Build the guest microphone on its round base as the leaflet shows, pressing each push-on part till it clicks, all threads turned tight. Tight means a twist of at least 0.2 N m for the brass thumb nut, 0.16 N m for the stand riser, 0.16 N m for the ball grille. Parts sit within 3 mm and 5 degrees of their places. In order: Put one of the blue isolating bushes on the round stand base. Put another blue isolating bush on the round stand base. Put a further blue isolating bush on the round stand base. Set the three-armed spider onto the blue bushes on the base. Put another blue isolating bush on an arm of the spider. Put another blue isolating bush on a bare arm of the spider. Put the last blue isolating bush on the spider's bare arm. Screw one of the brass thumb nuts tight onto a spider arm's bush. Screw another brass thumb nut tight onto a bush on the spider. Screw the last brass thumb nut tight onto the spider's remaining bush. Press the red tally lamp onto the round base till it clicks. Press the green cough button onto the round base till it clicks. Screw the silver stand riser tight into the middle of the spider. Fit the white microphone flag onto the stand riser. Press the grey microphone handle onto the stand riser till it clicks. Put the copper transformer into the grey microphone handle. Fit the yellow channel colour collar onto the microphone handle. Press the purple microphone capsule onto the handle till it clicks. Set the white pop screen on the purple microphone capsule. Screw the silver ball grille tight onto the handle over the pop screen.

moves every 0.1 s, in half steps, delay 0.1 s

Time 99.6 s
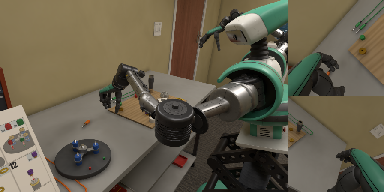C523 R608550566499600500418499557096t515488623i521606624m504606625r487607622l472604602e705532532 L473606454496600495572499431048t515485625i524422626m506422626r491460566l479461560e527567361

L522508603507520492500
L524514595506512496500
L521518581
L513524549
L505528520500500500500
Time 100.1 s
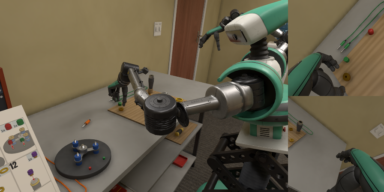C523 R608550566499600500418500557096t515488623i521606624m504606625r487607622l472604602e705532532 L478609478500600499563499423048t515485625i524422626m506422626r491460566l479461560e520571378

L500520502
hold
L500500498
hold
Lt500498500i500503500m500503500
L502512498t500495500i500506500m500505500
